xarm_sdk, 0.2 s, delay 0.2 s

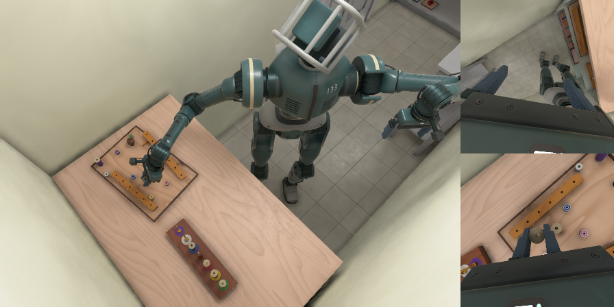R 286 -659 122, 17 -47 -86, -94 -35 0, 25. L 289 279 455, 0 0 -100, 0 -100 0, 110. Base. Camera 828 -302 1421, -45 0 -89, 3 100 -1
right.set_servo_cartesian([286.4, -659.0, 122.1, 179.7, -30.2, -69.4])
right.set_gripper_position(194)
left.set_servo_cartesian([288.9, 279.3, 454.7, -179.9, 0.0, 0.1])
left.set_gripper_position(850)
base.move(0.0, 0.0, 0.0)

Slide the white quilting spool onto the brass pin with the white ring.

right.set_servo_cartesian([370.0, -599.5, 139.3, 180.2, -30.1, -59.2])
right.set_gripper_position(170)
left.set_servo_cartesian([288.9, 279.3, 454.6, -179.9, 0.0, 0.1])
